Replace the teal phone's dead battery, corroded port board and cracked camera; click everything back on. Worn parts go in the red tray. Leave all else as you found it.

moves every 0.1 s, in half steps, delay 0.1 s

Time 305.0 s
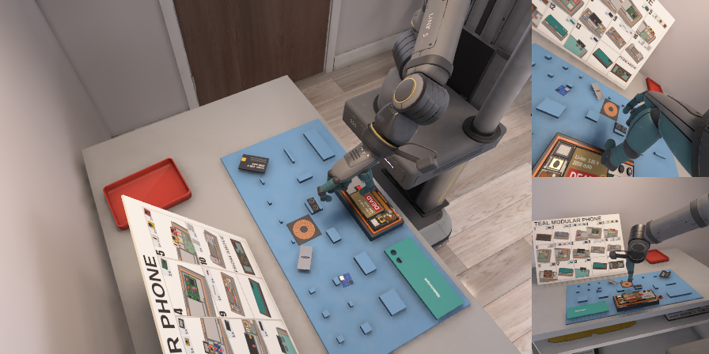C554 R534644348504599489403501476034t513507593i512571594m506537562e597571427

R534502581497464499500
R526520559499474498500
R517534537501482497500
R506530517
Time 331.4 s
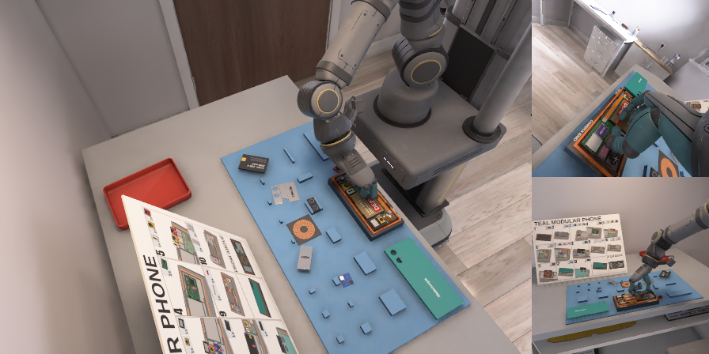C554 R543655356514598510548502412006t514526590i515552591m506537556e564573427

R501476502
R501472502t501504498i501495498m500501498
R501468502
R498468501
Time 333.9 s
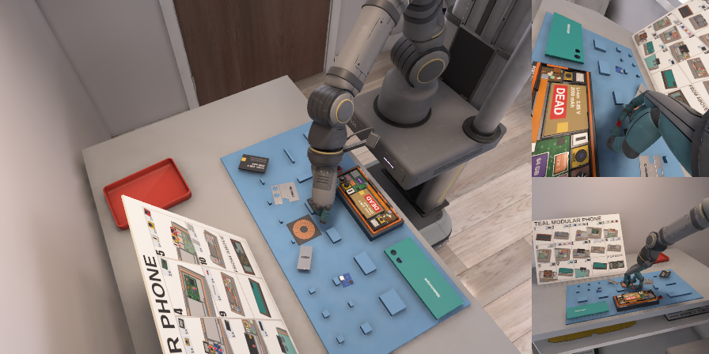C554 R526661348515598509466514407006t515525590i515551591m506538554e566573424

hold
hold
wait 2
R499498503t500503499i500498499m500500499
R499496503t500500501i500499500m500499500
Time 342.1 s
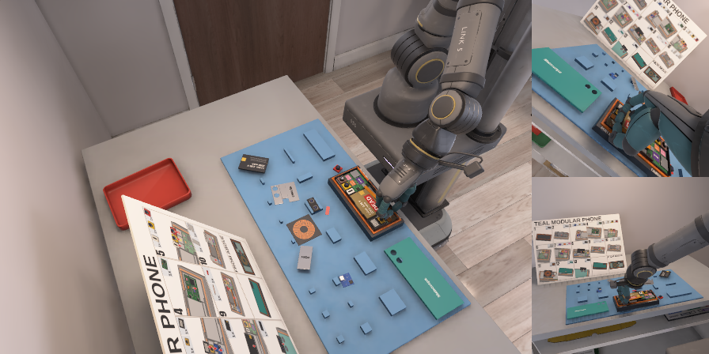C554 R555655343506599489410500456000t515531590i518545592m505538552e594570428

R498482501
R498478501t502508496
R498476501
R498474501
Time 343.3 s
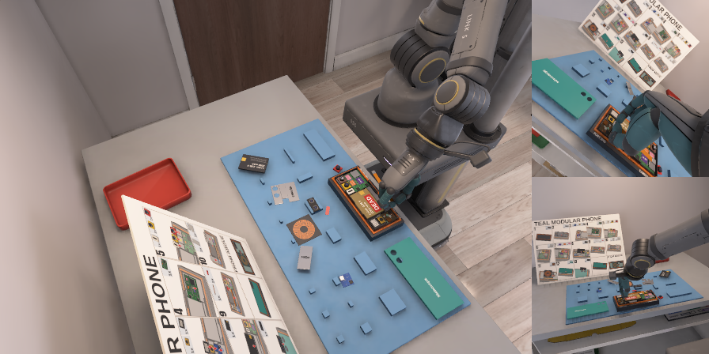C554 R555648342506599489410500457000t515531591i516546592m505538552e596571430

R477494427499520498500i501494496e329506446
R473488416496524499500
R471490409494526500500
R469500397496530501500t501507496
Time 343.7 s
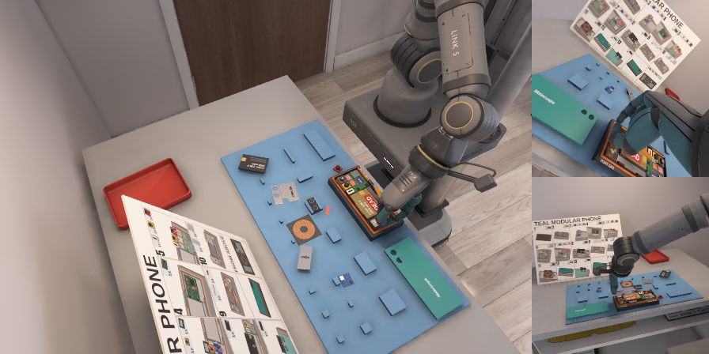C554 R552647330505599488405501468000t515531591i515546592m505538552e569573420

R467510391496532501500
R471528396498534501500
R476544417498532501500
R485558450498528501500
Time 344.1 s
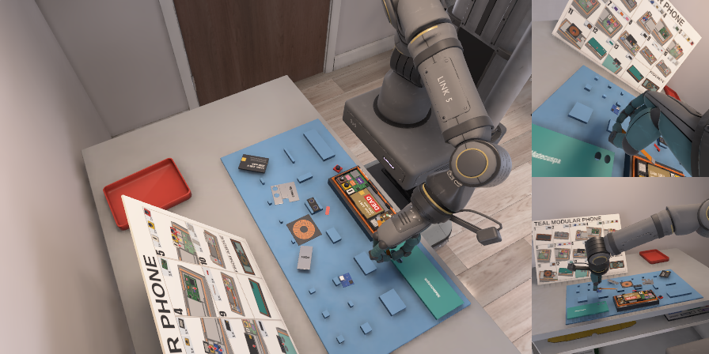C554 R547650312503599487401501487000t515531591i515546593m505538552e559585400

R492562477496522501500
R498556494
R498546501
R500530500
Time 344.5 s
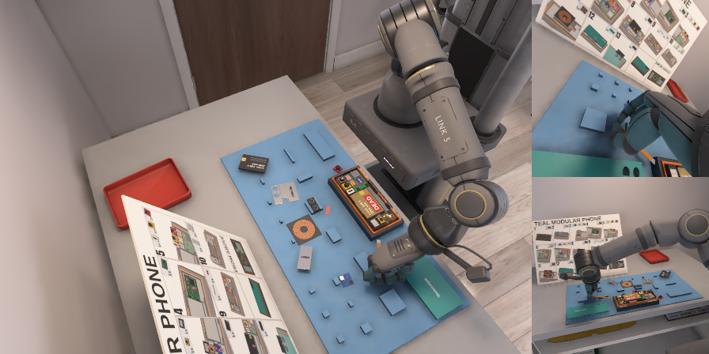C554 R546660309501599485400501496000t515531591i515546593m505538552e558591394

R498518501
hold
hold
R499500503t500506497
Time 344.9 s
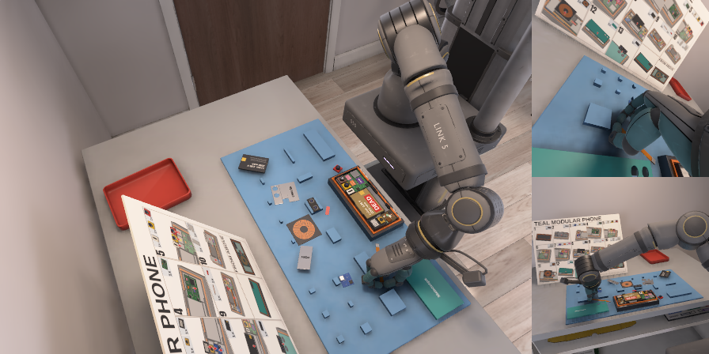C554 R546662309501599485400500496000t515531591i515546592m505538552e558591393

Rt500503499i500497499
R499496503t500499500i500501500
R499490503
R499476503500498500500t500498500i500502500e496496506
R499458503500496500500t500495500i499506500m500499503
R498440507502490499500t499490500i499511499m500500505
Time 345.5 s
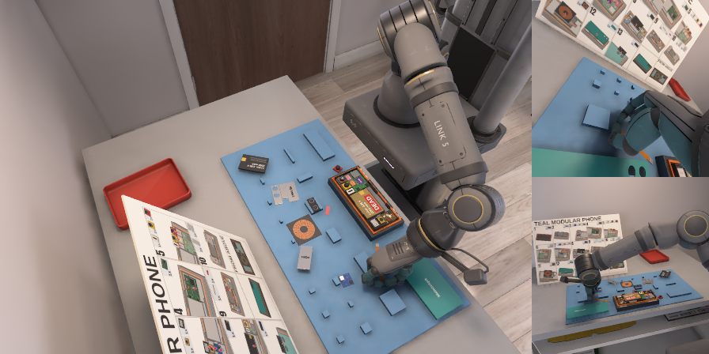C554 R546658309501599485400501495003t515528591i515550592m505537554e558590395

R500426517502484499500t498485500i498515499m500500506
R496426550502476499500t497486500i498514499m500500505
R497436584500472500500t499491500i499509500m500500504
R496452611500470500500m500499503
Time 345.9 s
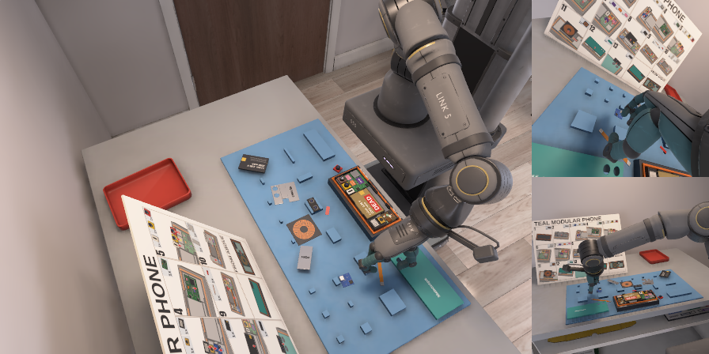C554 R546648315503599486401501484025t513513591i513565591m505537560e560582405

R496468624503470501500m500500502e584422634
R497482615504472501500e623438612
R497496602506476500500m500500501e671460574
R496504588504480501500e690484543
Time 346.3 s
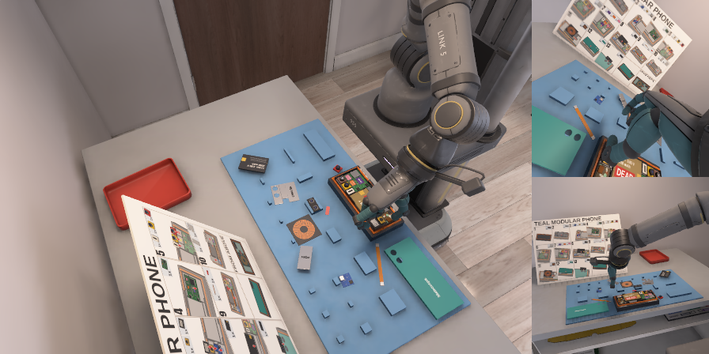C554 R545643334505599487405501468027t513512591i513566591m505537562e577571425

R494508580503482501500e663502531
R493510572501482502500
R495520554498484501500
R497530535
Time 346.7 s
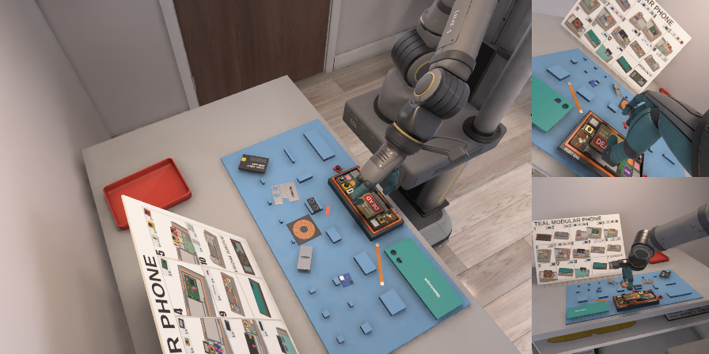C554 R545645346505599489409500458026t514512591i513566591m505537562e599571430

R498526518
R498516507502498499500
hold
hold
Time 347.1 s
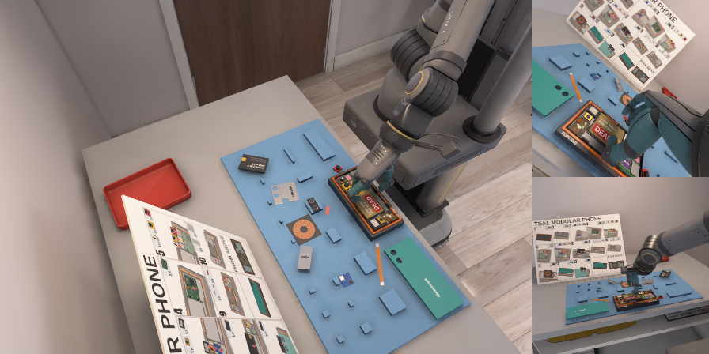C554 R545649348505599489410500456026t514512591i513566591m505537562e600571430

hold
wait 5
R498512501
R498522501
R498532501
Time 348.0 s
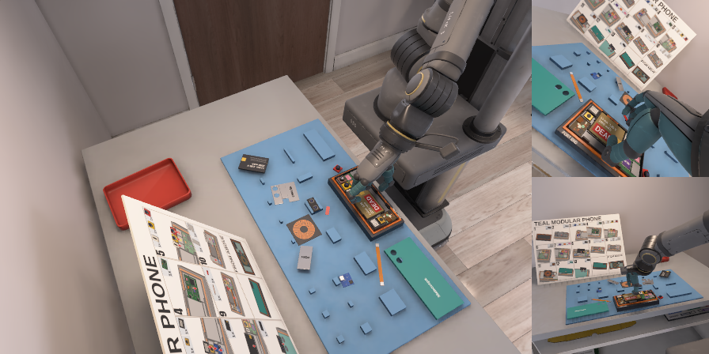C554 R545650348505599489410500456026t514512591i513566591m505537562e599571430

R496530501
R499526503
R499520503
R498514501
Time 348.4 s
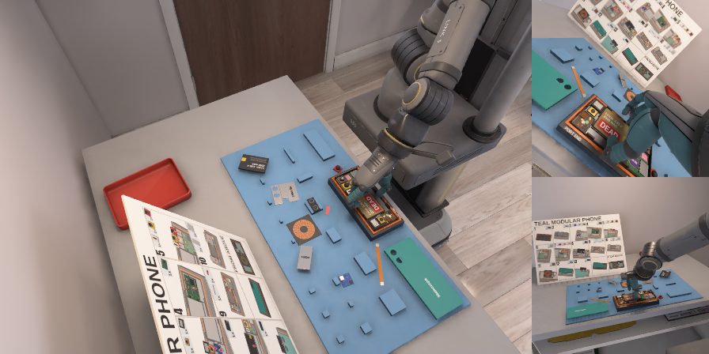C554 R545655348505599489410500456026t514512591i513566591m505537562e597571428

R498510501
hold
hold
hold
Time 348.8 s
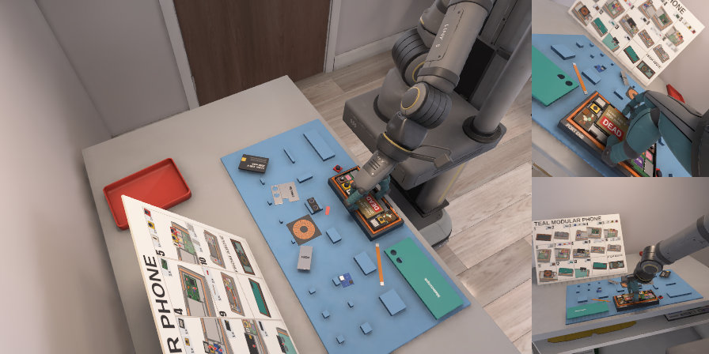C554 R545656348505599489410500456026t514512591i513566591m505537562e597571427

hold
Rt500505500i500495500
hold
Ri500495500
Rt500499500i500499500
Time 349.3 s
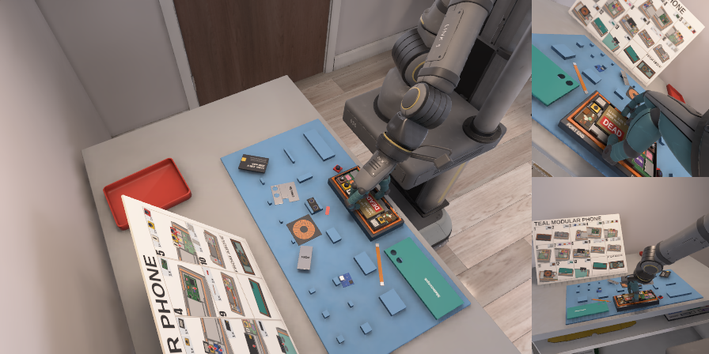C554 R545656348505599489410500456024t514513591i514563592m505537562e597571427

Rt500502499i501497499m500500499
Rt500504498i501495498m500500497
R498500501t500504499i501496499
Rt500504499i501495499m500500497
Rt500505499i501494499m500500497
Rt500506499i501493498
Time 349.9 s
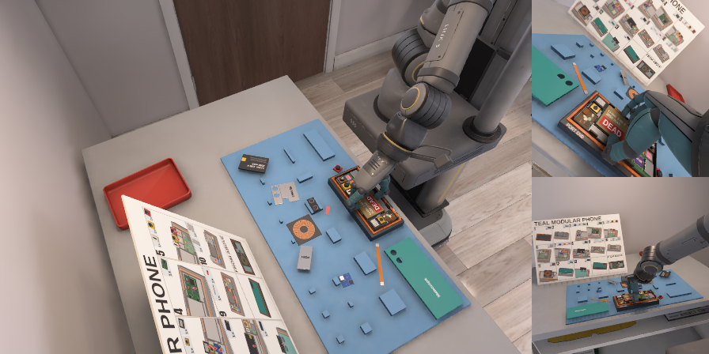C554 R545656348505599489410500456023t514514591i514562592m505537558e597571427

Rt500507499m500500497
Rt500507498i501492497
hold
Rm500500498
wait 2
R498498501m500501499
R498494501
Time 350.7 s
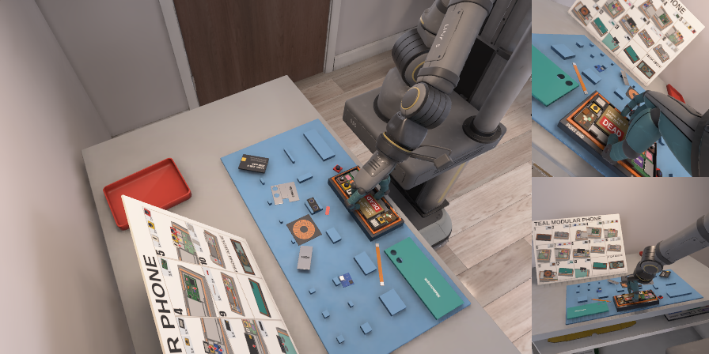C554 R545656348506599489410500456023t514514591i514563592m505537554e597571427

R498488501
R498482501
R498474501
R498470501
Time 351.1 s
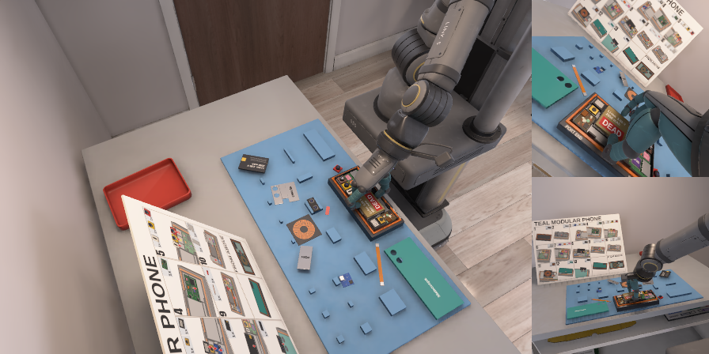C554 R545654348506599489410500456023t514514591i514562592m505538553e598571428

R498466501
R498468501
R498476501
hold
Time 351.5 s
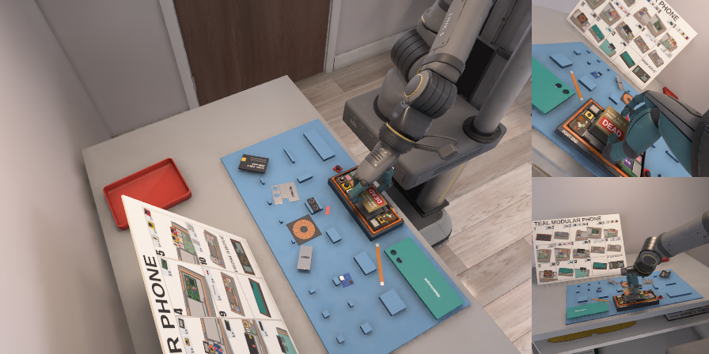C554 R545649348505599489410500456023t514514591i514562592m505538553e599571430

hold
hold
hold
R473498514
R446496527
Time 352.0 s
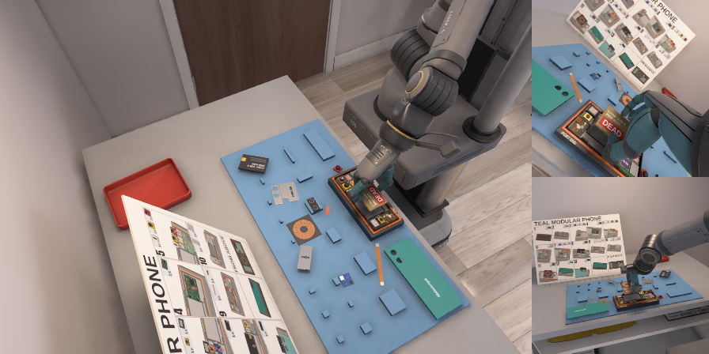C554 R544648349505599489410500456023t514514591i514562592m505538553e599571431

R414494544
R394492555
R382490562
R374490564
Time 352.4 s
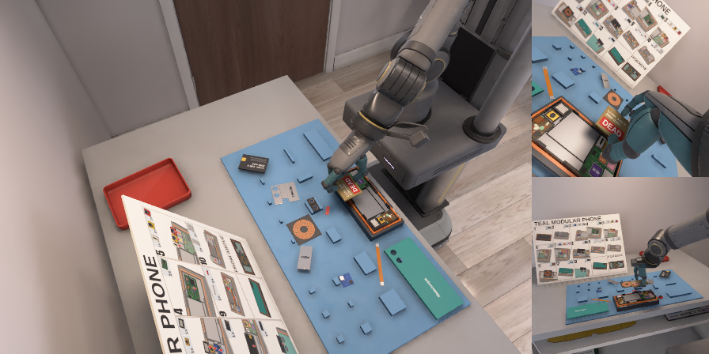C554 R529647356506599489410501456023t514514591i514562592m505538553e594570431

R370490564
R369490562
R365492557
R362492547501502502500
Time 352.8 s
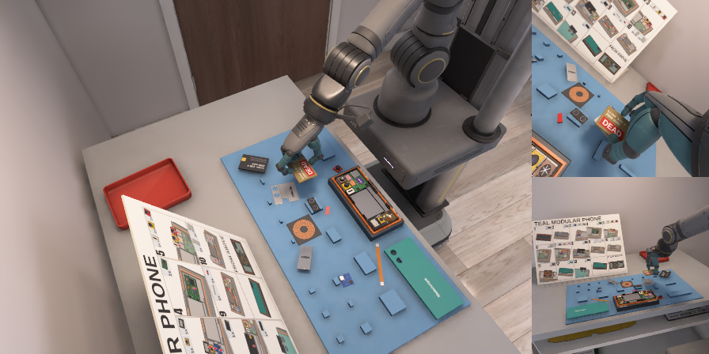C554 R507646366506599489410501456023t514514591i514562592m505538553e584570430

R359494533
R357496521
R356498507
R356500494498502501500
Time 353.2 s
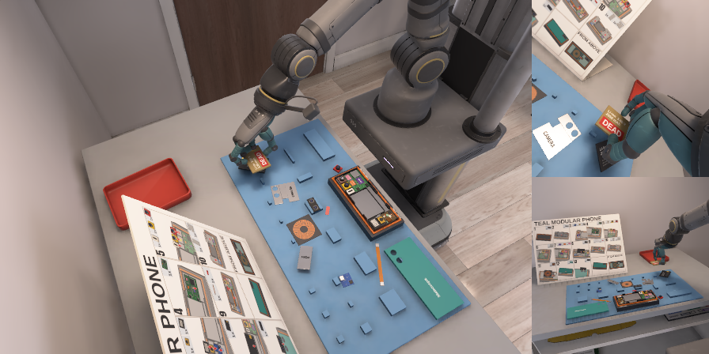C554 R484645370506599490410501457023t514514591i514562592m505538553e567573427

R356502482
R358504475
R359504470
R362506467
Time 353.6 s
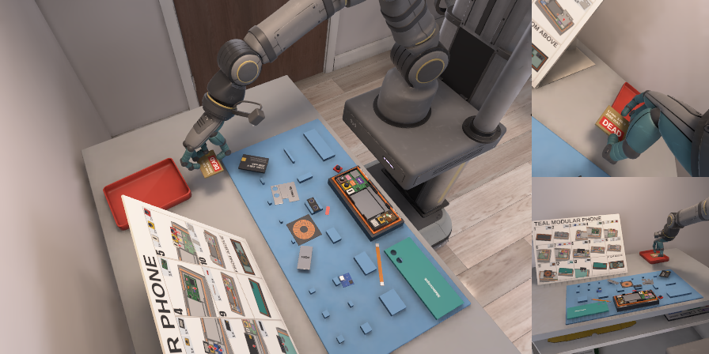C554 R461645366506599489410501457023t514514591i514562592m505538553e547583422

R371512468
R385520472
R413534479
R440542485
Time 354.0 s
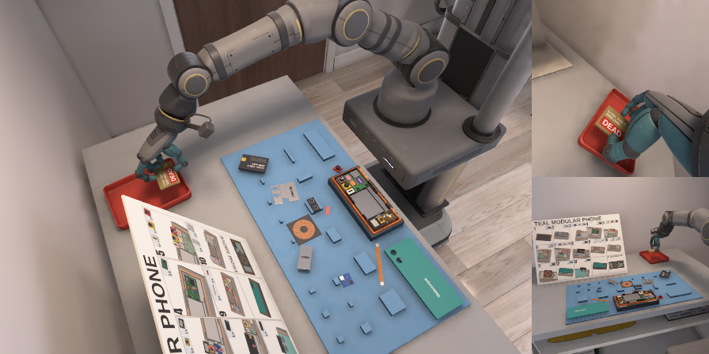C554 R441648362506599489410501457023t514514591i514562592m505538553e531603415

R467534490
hold
hold
R500500500
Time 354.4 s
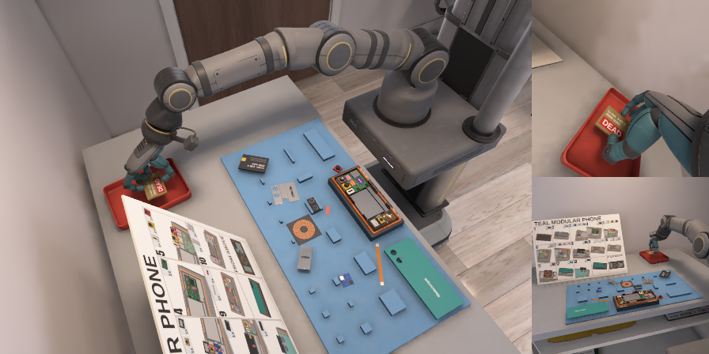C554 R437653360506599489410501457023t514514591i514562592m505538553e528611412

hold
hold
hold
R501514502
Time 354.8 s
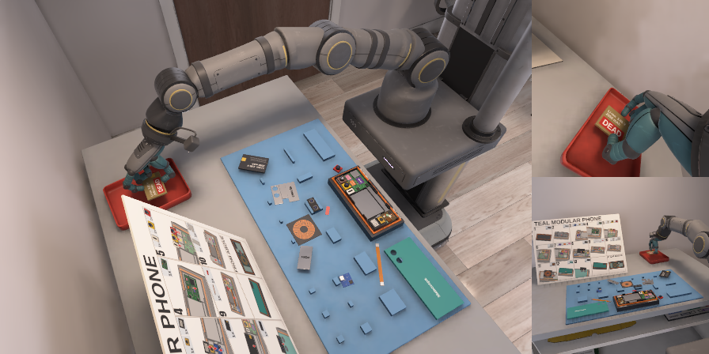C554 R437653360505599489410500457023t514514591i514562592m505538553e528611412

R501530502
R503540501
R503540501
R503532501
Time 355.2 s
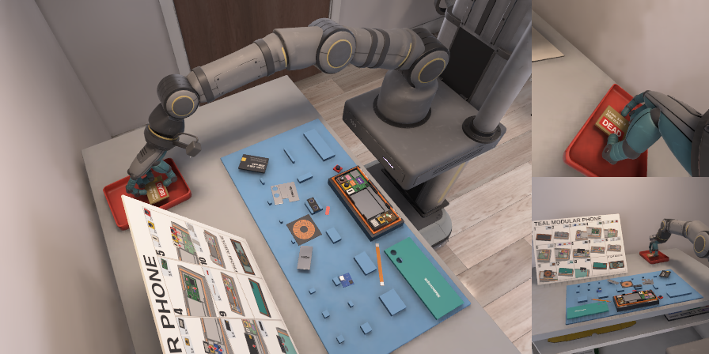C554 R437658360506599489410500457023t514514591i514562592m505538553e528610413

R501524502
R501514502
R498508501
hold
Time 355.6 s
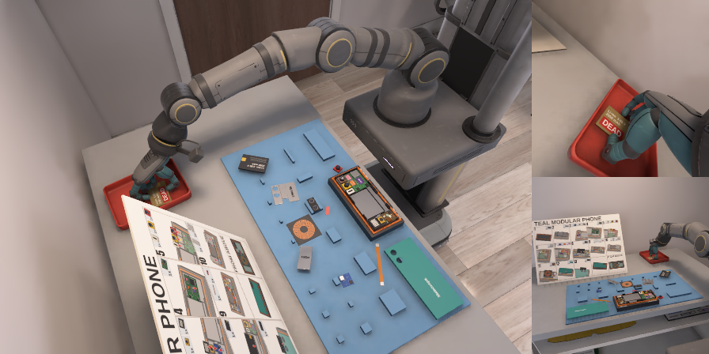C554 R437662361505599489410500457023t514514591i514562592m505538553e528610413

hold
R501500502
hold
hold
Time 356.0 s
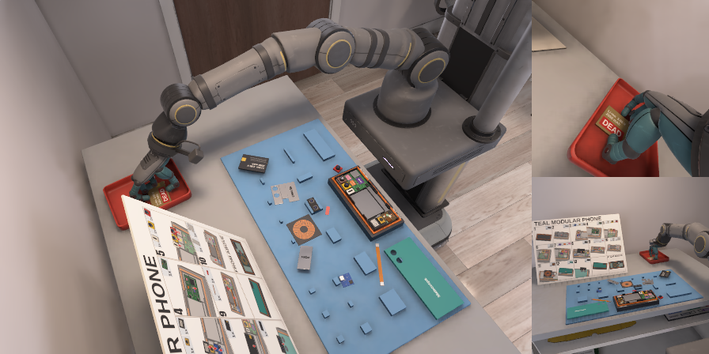C554 R437662361505599489410500457023t514514591i514562592m505538553e528610413

hold
R500498500t500504499i500496499
R500496500t500501500i500499500
R500494500t500499500i500501500
R500490500t499498500i500502500
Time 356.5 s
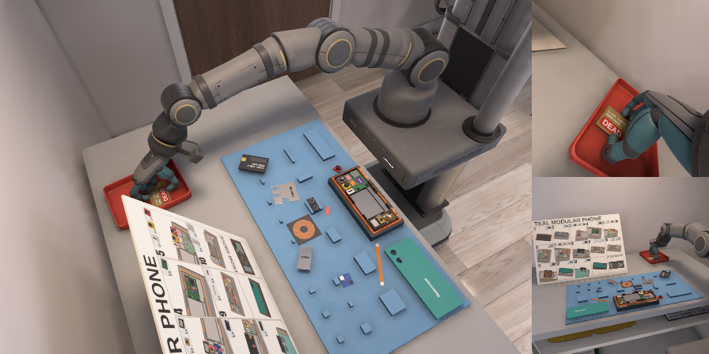C554 R437662361505599489410500457023t514514591i514563592m505538553e528610413

R501476502t500497500i500503500
R501460502t500498500i500503500m500499504
R508440504500490500500m500500505
R519430506500478500500m500500505
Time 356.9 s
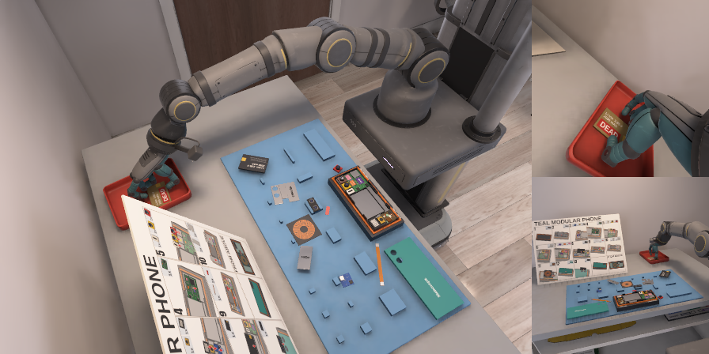C554 R437658361506599489410500457027t513512591i514566592m505537555e528609413

R544434517500466500500m500500505
R570450525500460500500i499500500m500499504
R589466531500456500500
R600480533500454500500
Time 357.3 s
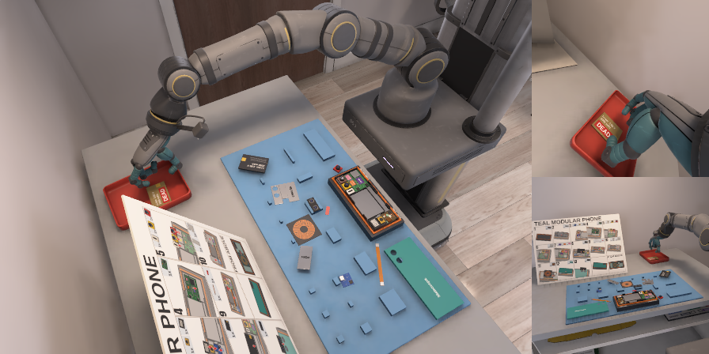C554 R445648363507599490419500442027t514512591i513566592m505536561e533598421

R605488534500454500500m500500501
R605492534499454498500
R605494534501452497500
R603496535501452497500
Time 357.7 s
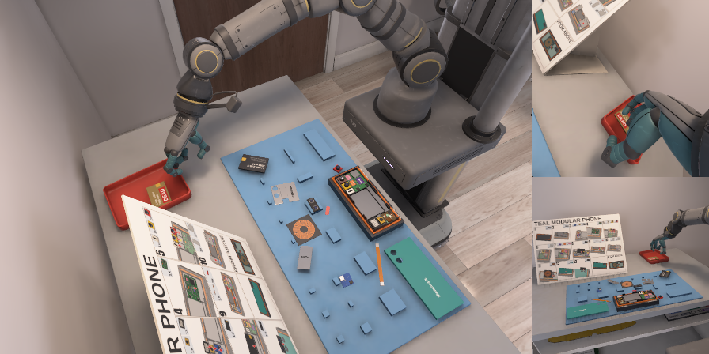C554 R461646369509599492436499423027t514512591i513566592m505536562e541586432

R603500535501452497500
R601504535499454498500
R593512531499458498500e538476538
R581520527499462498500
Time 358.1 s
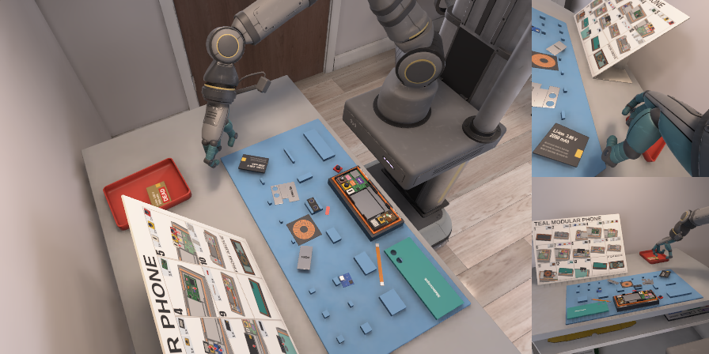C554 R478646375510599495459500409027t513512591i513566592m505536562e549580438

R560532520499470498500
R536538513501478497500
R517530507
R505518502
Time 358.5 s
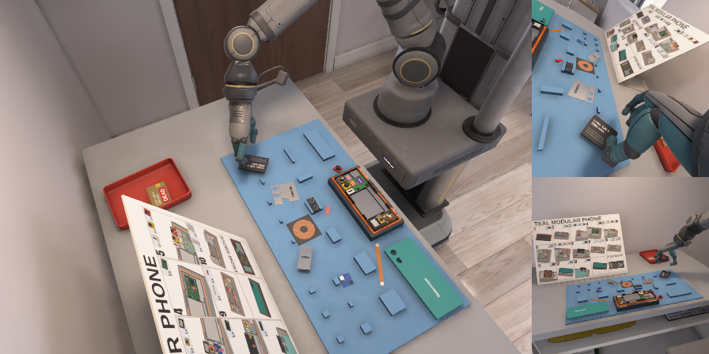C554 R488651378511599497474500403027t513512591i513566592m505536562e551580442

hold
hold
hold
hold
hold
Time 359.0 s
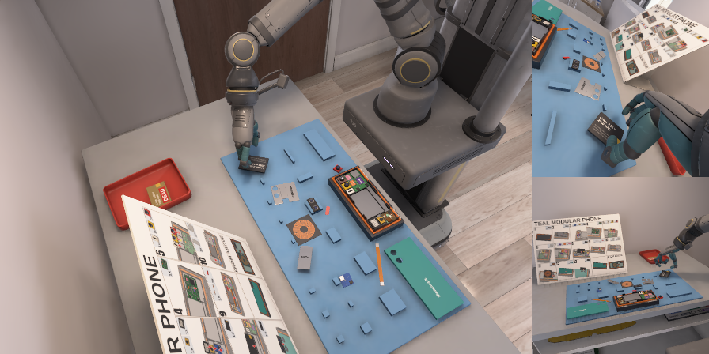C554 R488652378512599497475501403027t513512591i513566592m505536562e550580442

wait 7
R502512499
R502524499
R502532499498498501500
R500532500
R501526502
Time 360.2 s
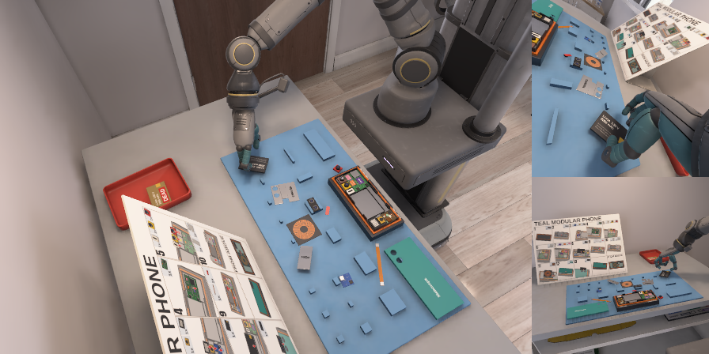C554 R488656378512599497476500403027t513512591i513566592m505536562e549581442

R501520502
R500514500
R500508500
R500504500
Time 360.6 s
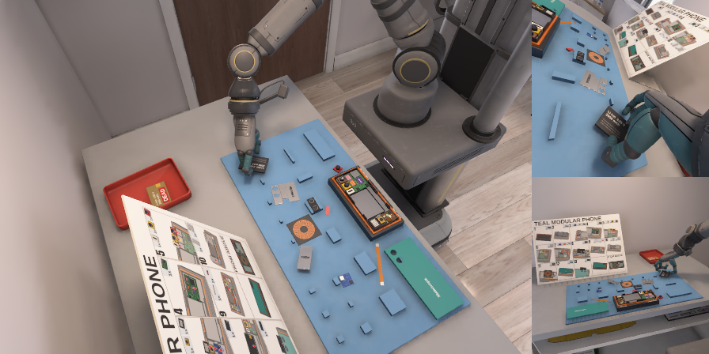C554 R488659378512599497476500403027t513512591i513566592m505536562e548582443

hold
hold
Rt500503500i500497500
Rt500506500i501495500
Ri501495500
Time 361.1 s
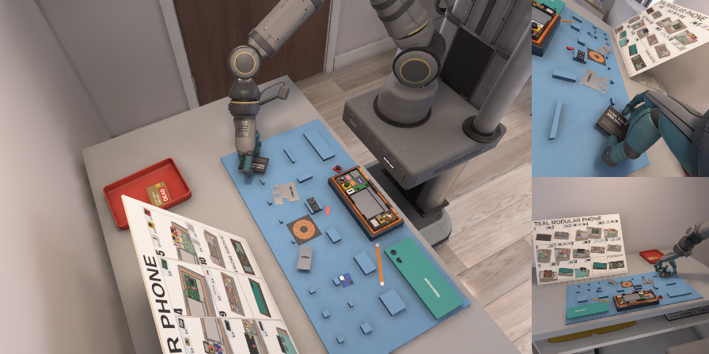C554 R488660378512599497476500403025t514513591i513565592m505536562e548582443

Ri501495500
Rt500500499i500498499
Rt500502498i500496498m500500498
Rm500500497
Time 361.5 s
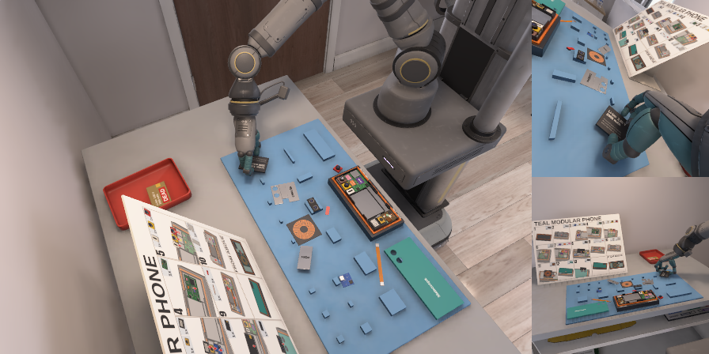C554 R488659378512599497476500403023t513514591i514562592m505536562e548582443

Rt500505499i501495499
Rt500505499i501493498m500500497
Rt500506499
Ri501492498m500500497
hold
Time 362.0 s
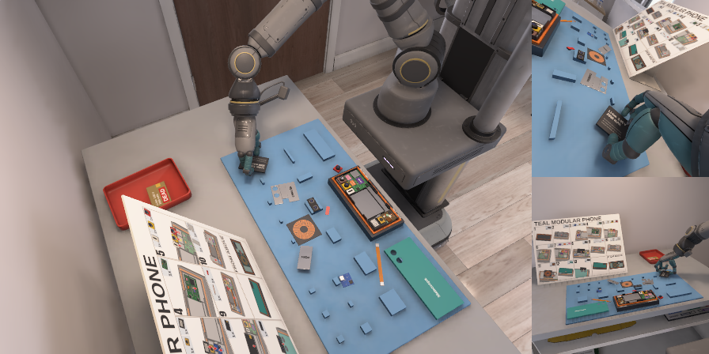C554 R488659378512599497476500403022t514515591i514563592m505536557e548582443

hold
R498498501t500507498m500500497
R500494500
R500488500
R500482500
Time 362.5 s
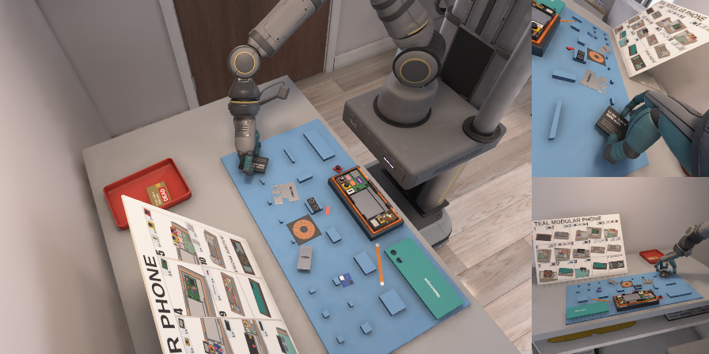C554 R488659378512599497476500403022t514515591i514563592m505536554e548582443

R500476500i501492497m500501499
R498470501
R498468501
R498468501
